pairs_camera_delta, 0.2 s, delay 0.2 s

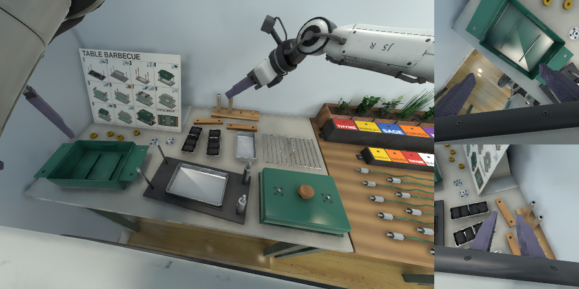R 56 -182 526, -58 15 80, 57 -63 53, 38. L -428 6 363, 0 63 78, 75 -52 42, 128. Base. Head 9 51. Camera 1299, 0 -63 -77

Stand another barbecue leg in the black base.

R: position x=+4 y=-55 z=+106 rotation rx=+1.8 ry=+17.6 rz=+22.7 | L: position x=+0 y=+0 z=+1 rotation rx=-0.2 ry=+0.6 rz=+0.8 | base forward=+0 left=+0 turn_left=+0.0
